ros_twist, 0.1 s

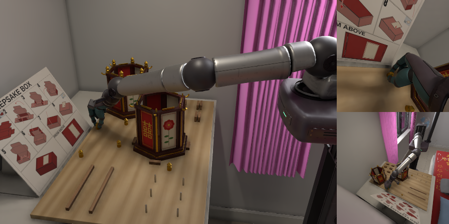R 819 -146 40, 8 -5 -100, 85 -52 10, 2, tips 15 33 124, 16 57 125, 6 44 72, -9 40 64, -21 39 58. Base. Camera 382 906 696, 12 -87 -48, -99 -13 0

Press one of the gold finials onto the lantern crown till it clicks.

twist: {linear: {x: 0.003, y: -0.001, z: 0.082}, angular: {x: 0.00, y: 0.00, z: 0.00}}
gripper: {position: 0.001}
thumb: {thumb_x: 0.000, thumb_y: 0.000, thumb_z: 0.000}
index: {index_x: 0.000, index_y: 0.000, index_z: 0.000}
middle: {middle_x: 0.000, middle_y: 0.001, middle_z: -0.012}
ring: {ring_x: 0.000, ring_y: 0.000, ring_z: 0.000}
little: {little_x: 0.000, little_y: 0.000, little_z: 0.000}
cmd_vel: {linear: {x: 0.000, y: 0.000}, angular: {z: 0.00}}
